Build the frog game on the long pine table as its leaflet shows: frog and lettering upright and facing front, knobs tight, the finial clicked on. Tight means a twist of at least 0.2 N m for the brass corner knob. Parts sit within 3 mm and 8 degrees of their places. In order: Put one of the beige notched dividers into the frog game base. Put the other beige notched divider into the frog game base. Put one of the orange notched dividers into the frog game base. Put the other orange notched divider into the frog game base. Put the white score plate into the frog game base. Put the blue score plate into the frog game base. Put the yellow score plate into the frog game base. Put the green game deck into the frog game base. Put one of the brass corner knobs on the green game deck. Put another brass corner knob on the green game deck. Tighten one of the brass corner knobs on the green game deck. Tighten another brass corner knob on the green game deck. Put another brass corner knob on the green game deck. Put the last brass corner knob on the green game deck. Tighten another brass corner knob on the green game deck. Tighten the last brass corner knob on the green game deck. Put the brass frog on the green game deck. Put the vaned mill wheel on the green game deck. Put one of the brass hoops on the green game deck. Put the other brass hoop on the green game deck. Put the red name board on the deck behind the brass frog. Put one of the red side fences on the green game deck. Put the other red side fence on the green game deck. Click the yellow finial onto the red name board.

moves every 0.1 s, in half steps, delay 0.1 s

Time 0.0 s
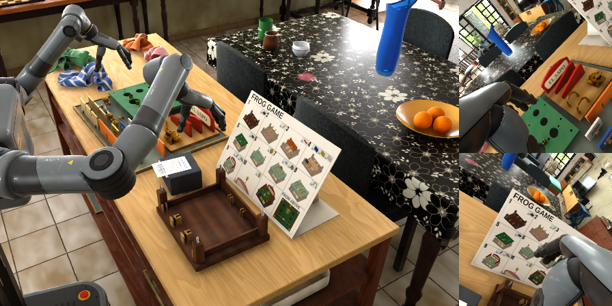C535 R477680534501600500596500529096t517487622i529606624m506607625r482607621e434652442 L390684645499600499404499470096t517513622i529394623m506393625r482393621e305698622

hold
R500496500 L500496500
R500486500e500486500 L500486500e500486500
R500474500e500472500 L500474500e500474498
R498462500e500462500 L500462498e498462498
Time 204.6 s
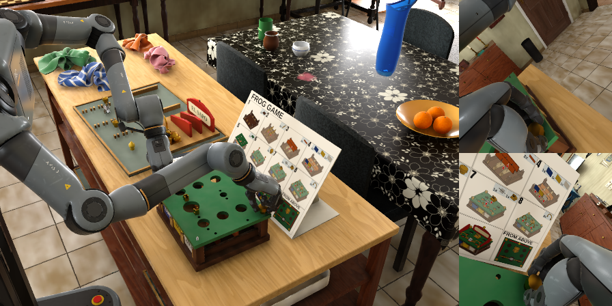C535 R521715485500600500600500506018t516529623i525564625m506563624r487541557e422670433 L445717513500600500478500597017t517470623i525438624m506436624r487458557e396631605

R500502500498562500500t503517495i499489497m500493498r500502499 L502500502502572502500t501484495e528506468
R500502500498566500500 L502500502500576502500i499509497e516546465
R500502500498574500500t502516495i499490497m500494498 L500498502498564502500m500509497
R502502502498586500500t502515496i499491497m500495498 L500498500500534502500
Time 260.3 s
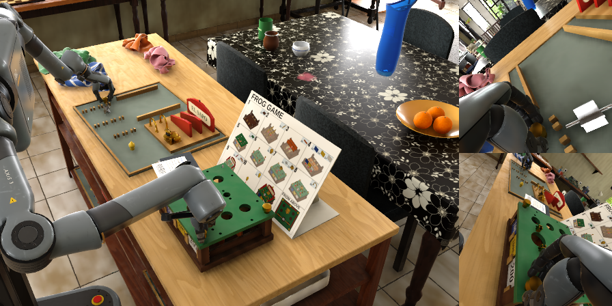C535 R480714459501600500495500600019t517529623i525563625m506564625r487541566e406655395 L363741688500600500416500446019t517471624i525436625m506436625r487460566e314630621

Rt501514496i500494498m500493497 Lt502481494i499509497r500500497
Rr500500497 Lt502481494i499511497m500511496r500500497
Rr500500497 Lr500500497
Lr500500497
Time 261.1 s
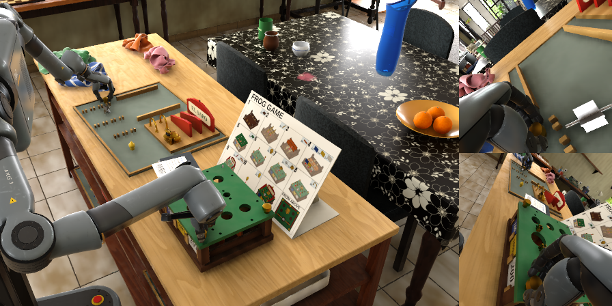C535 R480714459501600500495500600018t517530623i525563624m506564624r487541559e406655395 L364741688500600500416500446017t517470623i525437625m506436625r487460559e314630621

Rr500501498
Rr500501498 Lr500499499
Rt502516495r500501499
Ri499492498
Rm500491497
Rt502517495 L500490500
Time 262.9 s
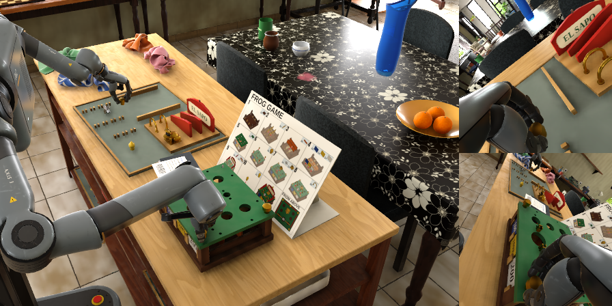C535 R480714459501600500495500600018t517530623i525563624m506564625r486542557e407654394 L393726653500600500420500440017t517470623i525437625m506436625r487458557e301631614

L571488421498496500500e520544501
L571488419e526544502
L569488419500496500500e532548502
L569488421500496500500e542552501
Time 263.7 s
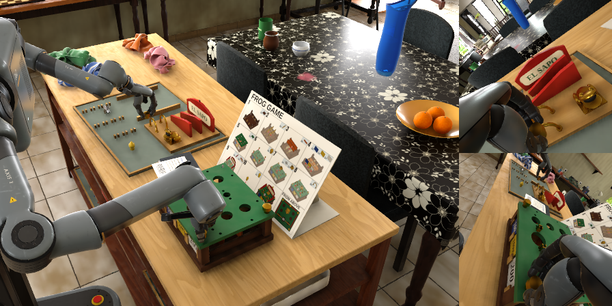C535 R480714459501600500495500600018t517530623i525563624m506564625r486542557e407654394 L424720618500600500424500435017t517470623i525437625m506436625r487458557e319655613

L569486421498496500500t501481494r500499500
L567488421500496500500
L569488421500496500500e585546476
L571488421500496500500e588540472
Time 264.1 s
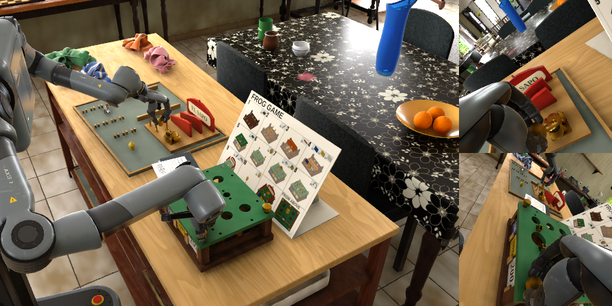C535 R480714459501600500495500600018t517530623i525563624m506564625r486542557e407654394 L439718600500600499426500433017t516470623i525437625m506436625r486457556e336667608

L571488421500496500500e588536466
L569488421500496500500e588530462
L569488421500496498500e587524458
L569488421500496498500e587518452
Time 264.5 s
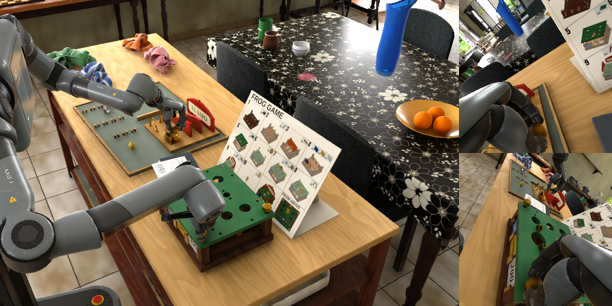C535 R480714459501600500495500600018t517530623i525563624m506564625r486542557e407654394 L453715584500600500428500430017t516470623i525437625m506436625r486457557e351672602

L569486421500496500500e589510448
L569486421500496500500e586502446
L569488421500496500500e582496442
L569488421500496498500e582490438
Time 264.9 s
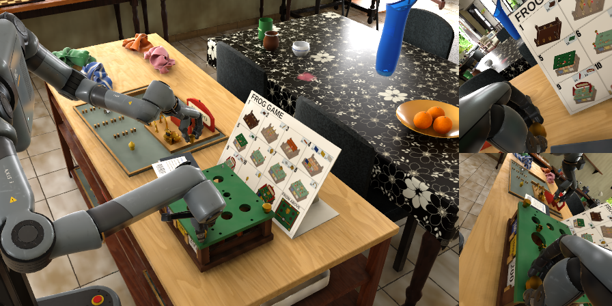C535 R480714459501600500495500600018t517530623i525563624m506564625r486542557e407654394 L468713567500600500430500428017t516470623i525437625m506436625r486457557e370675591

L569486421500496498500e578484436
L569486421500496498500e575476431
L569488421500496500500e573468427
L558494434
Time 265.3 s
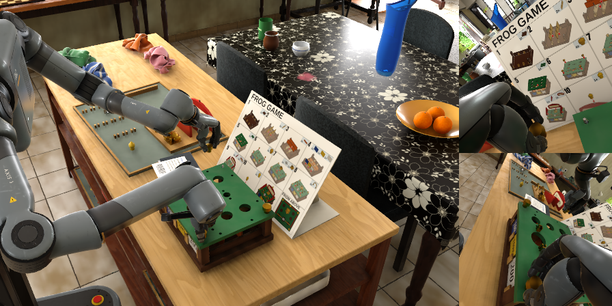C535 R480714459501600500495500600018t517530623i525563624m506564625r486542557e407654394 L485710547500600501433501426017t516470623i525437625m506436625r486457557e392669571

L539506455498498498500
L520510477
L507506491
hold
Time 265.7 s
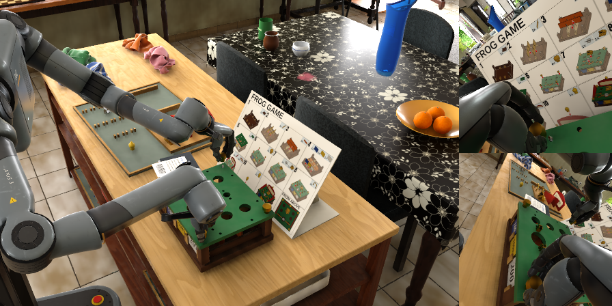C535 R480714459501600500495500600017t517530623i525563624m506564625r486542557e407654394 L493711538500600500434500425017t516470623i525437625m506436625r486457557e397666564

hold
L498506498
L498514496
Rt501518495m500490496 L498514496
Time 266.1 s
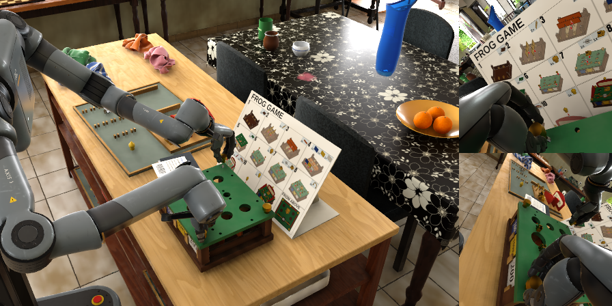C535 R480714459501600500495500600017t517530623i525563624m506564625r486542557e407654394 L493712537501600500434500425017t516470623i525437625m506436625r486457557e397667564

L498510500
L500508500
L500506500
L500506500
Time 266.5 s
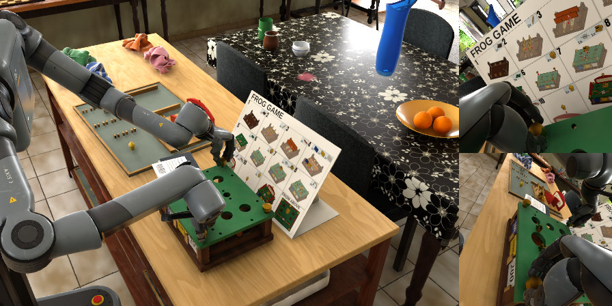C535 R480714459501600500495500600018t516530623i525563624m506564625r486542557e407654394 L493714537501600500434500425017t516470623i525437625m506436625r486457557e396667564

L500506500
hold
hold
R500500500500524500500 L498504500500522500500
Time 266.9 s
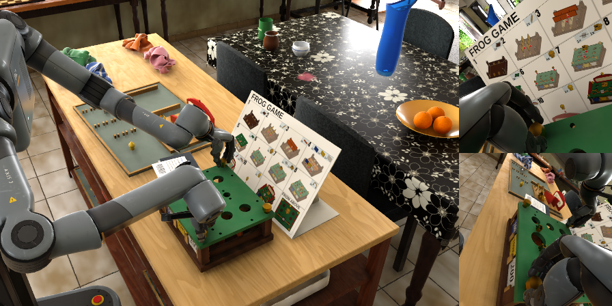C535 R480714459501600500495500600018t516530623i525563624m506564625r486542557e407654394 L493715537501600500434501425017t516470623i525437625m506436625r486457557e396667563

R500500500500550500500 L498504500500548500500
R500500500498574500500 L498502502500574500500e473504574
R500502500498592500500e438512478 L498502502500594500500
R500502500500598498500 L496504502500602500500t503481494
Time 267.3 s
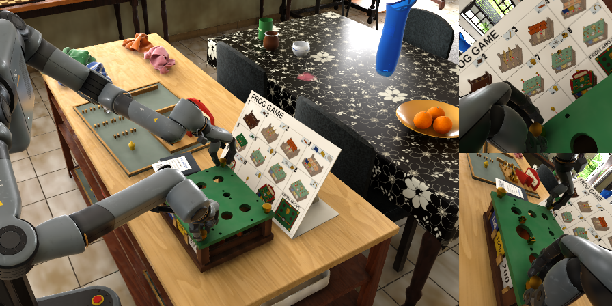C535 R480714460500600499546501589017t516530623i525563624m506564625r486542557e396655390 L492715537501600500405501468017t516470623i525437625m506436624r486457557e391668578

R500502502502598498500e431564523 L496502502500604500500
R500500502500596498500 L496502504500600500500
R500500500500594500500 L496502504500596500500
R500502500500592500500 L498502504500592502500
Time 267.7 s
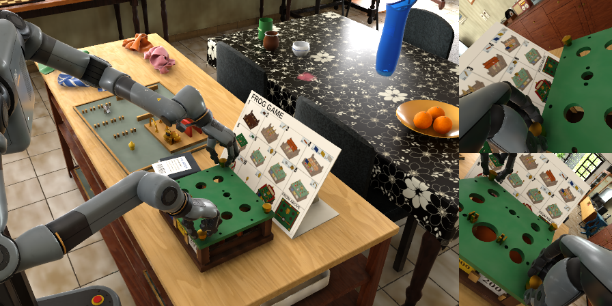C535 R480714460501600500590499544017t516530623i525563624m506564625r486542557e386666395 L492715537500600500406500534017t517470623i525437625m506436624r486457557e390662589

R500500500498588500500 L498504506500590502500
R500500500498586500500 L498504506500586502500
R500502500498586500500 L498502506500586502500
R500500500498584500500 L500502506500588502500
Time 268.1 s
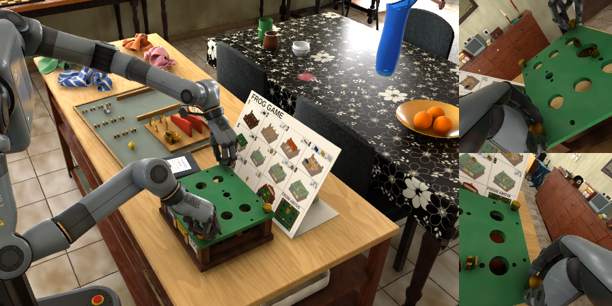C535 R480714460501600501598499479017t516530623i525563624m506565625r486542557e382681412 L492715538499600500447499585017t517470623i525437625m506436624r486457557e398650591

R500500500498590502500 L498502504498568500500
R502502500498598502500 L498502502498532500500
R500500500498578500500e538510580
R498500502498536500500
